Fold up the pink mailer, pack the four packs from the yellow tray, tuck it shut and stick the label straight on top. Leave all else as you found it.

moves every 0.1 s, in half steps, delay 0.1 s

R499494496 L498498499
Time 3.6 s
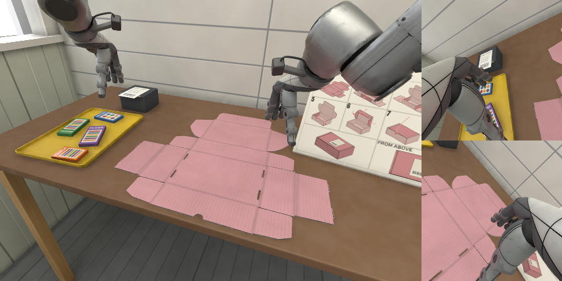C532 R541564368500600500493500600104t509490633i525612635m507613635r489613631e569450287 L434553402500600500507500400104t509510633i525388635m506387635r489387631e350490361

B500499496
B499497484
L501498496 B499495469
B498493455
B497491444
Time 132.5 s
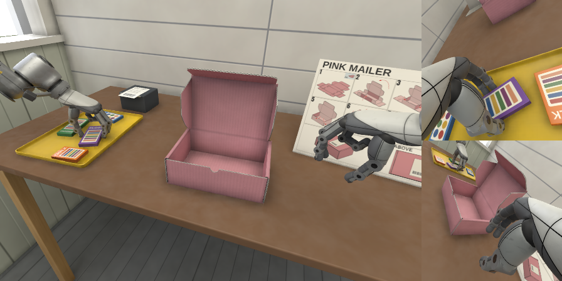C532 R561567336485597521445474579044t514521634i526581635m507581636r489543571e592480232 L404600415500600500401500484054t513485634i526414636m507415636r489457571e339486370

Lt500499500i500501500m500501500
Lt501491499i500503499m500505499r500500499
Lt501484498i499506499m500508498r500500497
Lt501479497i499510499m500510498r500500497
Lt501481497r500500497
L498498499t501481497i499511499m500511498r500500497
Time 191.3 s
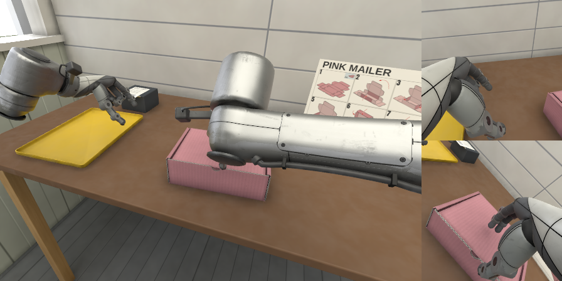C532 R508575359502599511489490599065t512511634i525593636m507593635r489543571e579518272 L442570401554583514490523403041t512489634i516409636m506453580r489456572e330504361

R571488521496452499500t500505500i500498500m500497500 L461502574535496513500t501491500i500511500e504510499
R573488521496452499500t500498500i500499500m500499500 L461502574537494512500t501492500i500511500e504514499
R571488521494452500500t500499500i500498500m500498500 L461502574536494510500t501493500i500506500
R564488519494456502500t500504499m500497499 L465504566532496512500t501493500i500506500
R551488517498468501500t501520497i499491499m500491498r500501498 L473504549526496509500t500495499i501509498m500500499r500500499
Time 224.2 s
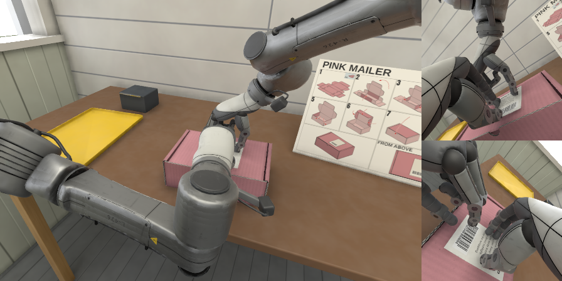C532 R512581372501600504404500527036t514524634i526575635m507577635r489544572e571483302 L508577355506573568493569427008t516467634i517433635m507453580r489456571e420561327

hold
Rm500499500
Ri500508501
hold
L501500502
Rt499493501
L500500500
Ri501508501m501500500
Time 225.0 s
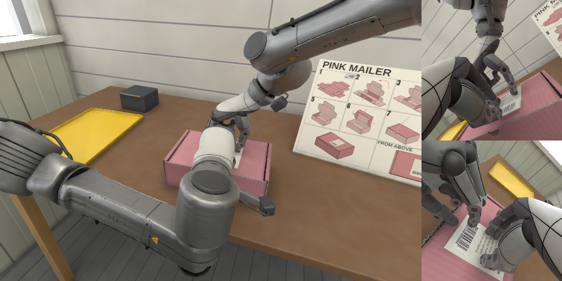C532 R512581372501600503404500527036t514524634i525576635m507577635r489544572e571483302 L509577356506573568493568427006t516466634i517433635m507453580r489456571e420561327

Rt499494501
L497498497t500503500i500497500
L489494482t499506500i500494500
R501512496 L478488467t499509500i500491500
R498500494m499500500 L466484456499502498500t498510500i499489500e474522476
R497488488 L455482451500506500500t498511500i499489500e454534461
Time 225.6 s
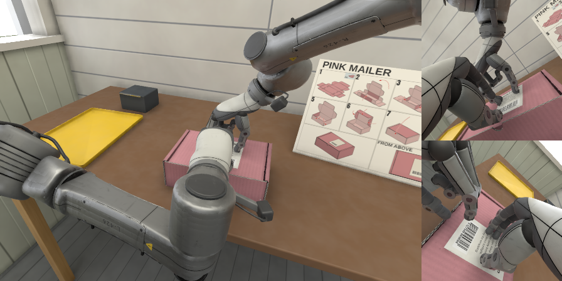C532 R512581372501600503404500527036t514525634i526577635m508577635r489544572e571483302 L507576352506573568493568427014t515471634i517428635m507453580r489456571e419562325

R489486470 L436480458502516499500e419542459
R484488452t501504500i500496500 L418480469504524499500i500496500e390534480
R482498451t501506499i499494499 L408482478504528499500
R485506461i499494499 L408484485504530499500
R492518479e500504500 L409486489504530499500e374482547
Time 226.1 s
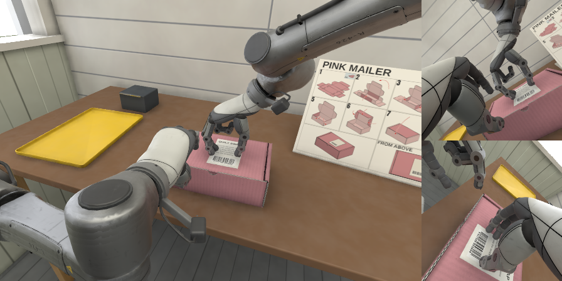C532 R510579364501600504404500527040t514522635i526580636m507577635r489544572e574478299 L489570341519572566481569430031t513482634i516417635m507453580r489456571e395570320

R498524492e495514505 L413488487504530499500e378470547
R497516497 L424488489504526499500e393466541
R499514496 L441490492502520499500e418468532
L468496497e454480520
hold
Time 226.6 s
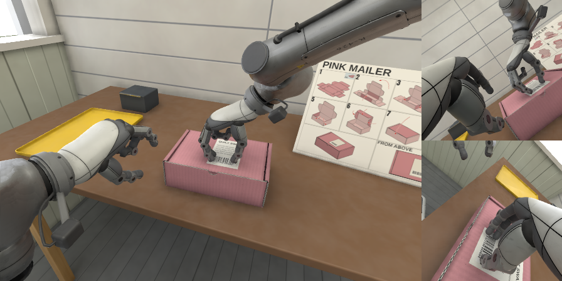C532 R509581361501600504404500527036t514523634i525576635m507576635r489544572e574477299 L470567338535571562466571438031t513482634i516417635m507453580r489456571e365563330

Rt500502500i501501501 L500500500500500500500
hold
R501510496t500502500
R501492496t500503500
R501470496t500500501i501504500m500503500
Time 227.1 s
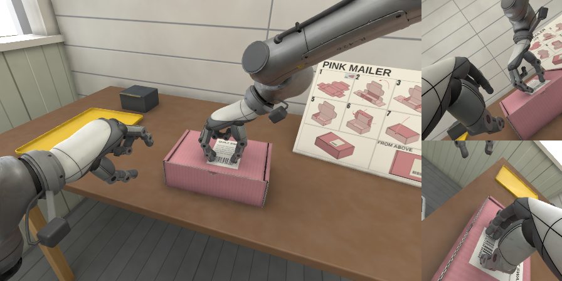C532 R509581361501600504404500527036t514524634i525576635m507577635r489544572e574478299 L468567338536571561464571439031t513482634i516417635m507453580r489456571e363562331

R508440498500502500500t499495500i500506500m500506500
R522426496t498490500i500509500m500509500e517460472
R548438494500504500500t498488499i499510500m500510500e522472462
R571460492498508501500t498490500i500508500m500509500e528492452
R583472493496510501500t499494500e527500451
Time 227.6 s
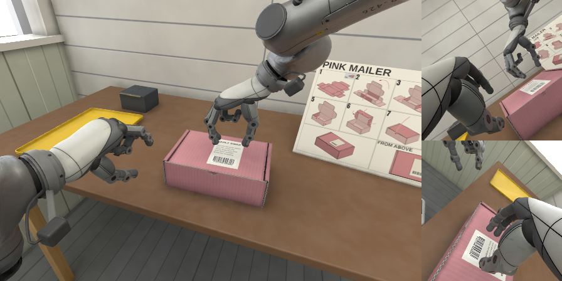C532 R515568361501600503404500529053t513517634i526586636m507586635r489544572e578469292 L468567338536571561464571439031t513482634i516417635m507453580r489456571e363562331

R588476494496510501500i500502500e523500456
R588478494498510501500e521502457
R585476492498508501500e518500460
R585476490498508499500
R581476493498510499500
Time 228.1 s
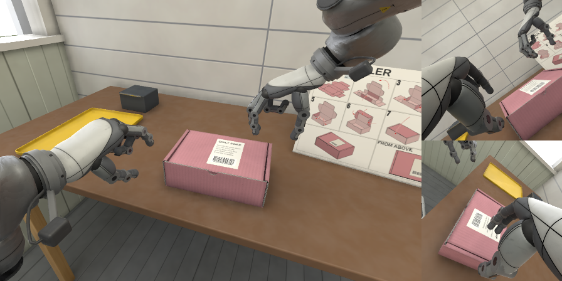C532 R539561359500600501407500538064t512511634i526591636m507591635r489544572e585468278 L468567338536571561464571439031t513482634i516417635m507453580r489456571e363562331

R571478494498508501500
R557482494498506501500
R530490497
R510496499
hold
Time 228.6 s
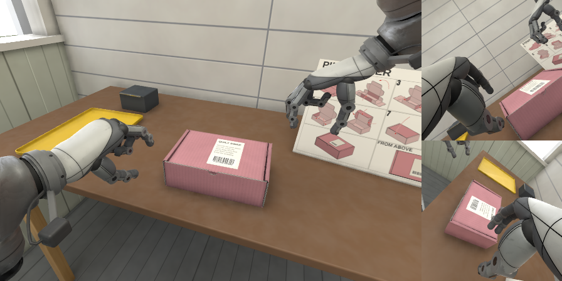C532 R556556358500600500410500543064t512510634i526591636m507591635r489544572e587469271 L468567338536571561464571439031t513482634i516417635m507453580r489456571e363562331

hold
hold
hold
hold
hold
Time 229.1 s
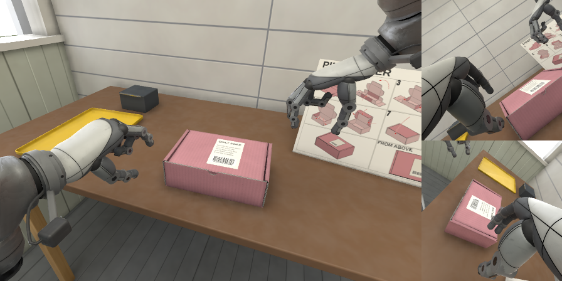C532 R557556358500600500410500543064t512510634i526591636m507591635r489544572e587469271 L468567338536571561464571439031t513482634i516417635m507453580r489456571e363562331

hold
hold
hold
hold
hold
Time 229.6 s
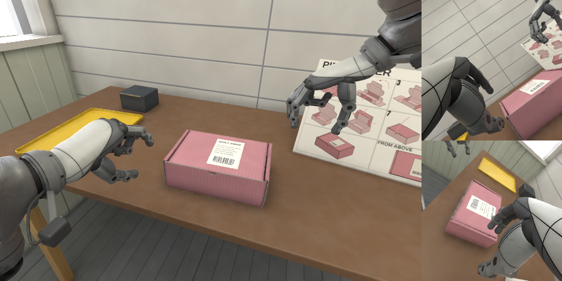C532 R557556358500600500410500543064t512510634i526591636m507591635r489544572e587469271 L468567338536571561464571439031t513482634i516417635m507453580r489456571e363562331

done
